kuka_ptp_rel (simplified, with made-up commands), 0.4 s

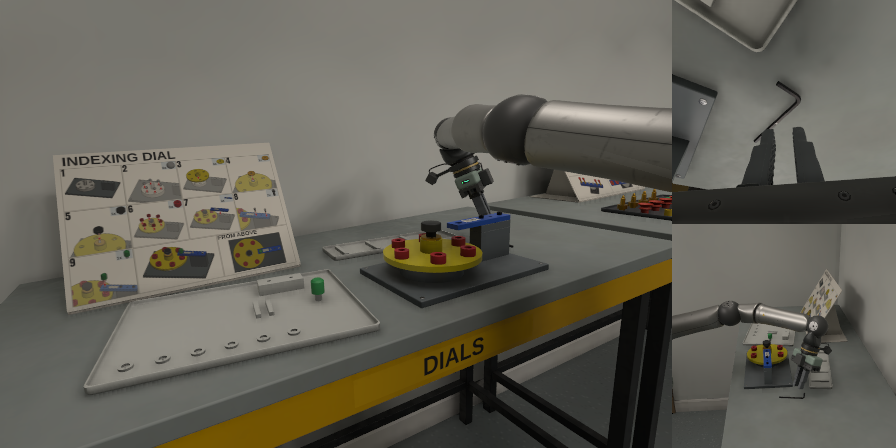R joints 75 79 -78 50 52 97 -69, -119 -621 55, -23 32 -92, -82 -57 1, 16. Torso joints 500. Camera 587 10 260, -42 -88 -22, -89 44 -6

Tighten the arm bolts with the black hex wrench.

PTP_REL {A1 -1.61, A2 -4.25, A3 0.53, A4 13.33, A5 11.06, A6 -5.50, A7 17.48}
